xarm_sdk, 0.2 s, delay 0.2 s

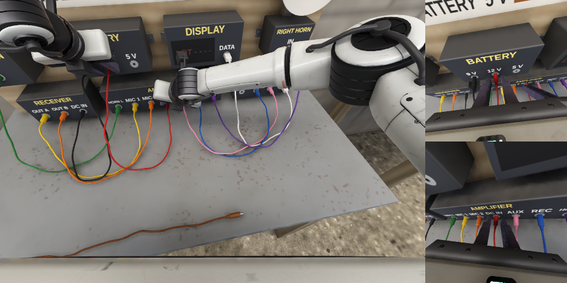R 624 157 60, 58 42 -70, 16 -90 -41, 27. L 594 288 210, 70 13 -70, 18 -98 0, 27. Base. Head 0 54. Camera 144 0 479, 59 0 -81, 0 -100 0
right.set_servo_cartesian([623.5, 157.3, 60.2, -149.7, -36.0, -8.7])
right.set_gripper_position(181)
left.set_servo_cartesian([594.5, 288.4, 210.1, 179.9, -45.4, 10.2])
left.set_gripper_position(183)
base.move(0.0, 0.0, 0.0)
head.move(-0.1, 53.6)

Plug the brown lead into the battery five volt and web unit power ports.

right.set_servo_cartesian([617.1, 153.8, 65.1, -149.7, -36.1, -8.7])
left.set_servo_cartesian([587.0, 286.9, 215.1, 179.9, -45.5, 10.2])
base.move(-0.5, -0.1, 0.0)
